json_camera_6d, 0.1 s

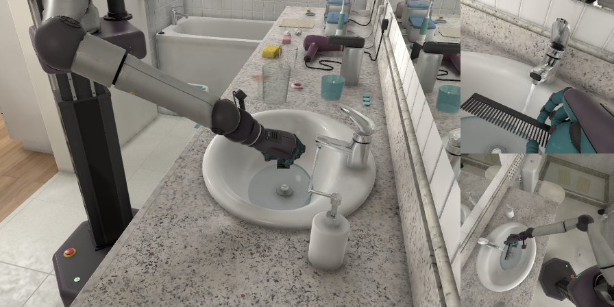R 143 16 989, 23 58 78, 97 -10 -21, 15, tips 19 25 107, 17 65 109, 7 45 62, -10 43 56, -22 42 51. Camera 1425, -1 -84 -54
{"arm": {"position": [0.143, 0.016, 0.989], "rotation": [0.045, -0.805, 0.591, 0.971, -0.103, -0.215], "gripper": 0.015, "thumb": [0.019, 0.025, 0.107], "index": [0.017, 0.065, 0.109], "middle": [0.007, 0.045, 0.062], "ring": [-0.010, 0.043, 0.056], "little": [-0.022, 0.042, 0.051]}}

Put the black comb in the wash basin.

{"arm": {"position": [0.125, 0.051, 1.020], "rotation": [0.060, -0.803, 0.592, 0.998, 0.039, -0.049], "gripper": 0.000, "thumb": [0.019, 0.038, 0.101], "index": [0.021, 0.048, 0.099], "middle": [0.007, 0.045, 0.062], "ring": [-0.011, 0.042, 0.056], "little": [-0.022, 0.042, 0.051]}}
